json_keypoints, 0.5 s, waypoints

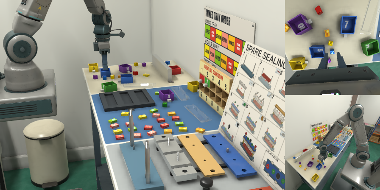R 400 207 65, 1 0 -100, -5 -100 0, 28. Base. Camera 205 -1472 558, 20 91 -36, 97 -22 -3
{"arm": {"points": [399.3, 206.9, 185.1, 401.2, 231.1, 65.2, 398.9, 183.4, 65.1]}, "base": [0.0, 0.0, 0.000]}

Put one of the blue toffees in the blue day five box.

{"arm": {"points": [393.8, 208.7, 141.1, 395.0, 232.9, 21.2, 392.8, 185.2, 21.0]}}
